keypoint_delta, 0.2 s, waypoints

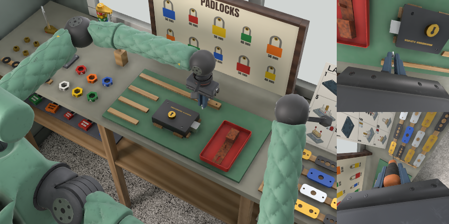R 311 1080 815, 24 90 36, 5 36 -93, 29. L 51 1265 1101, 0 100 1, -82 0 57, 9. Camera 1361, -5 76 64, 100 6 0

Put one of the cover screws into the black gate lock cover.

R501501500501509474499489527 L473501475503499487496499511
